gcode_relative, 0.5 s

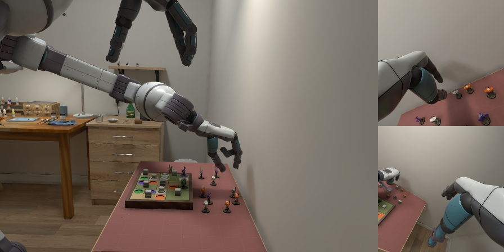R 653 -233 1214, 0 0 -100, 100 0 0, 119, tips 21 -14 152, 30 130 154, 6 130 155. L 875 77 888, 29 3 -96, -95 -8 -29, 11, tips 21 -36 153, 24 -80 155, 8 -54 93. Base. Camera 726 -764 1181, 1 98 -19, 100 -1 3

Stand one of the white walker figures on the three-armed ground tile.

T2 G91 G1 X11.6 Y-0.2 Z-27.7 A0.0 B-1.7 C-1.5 S11.3
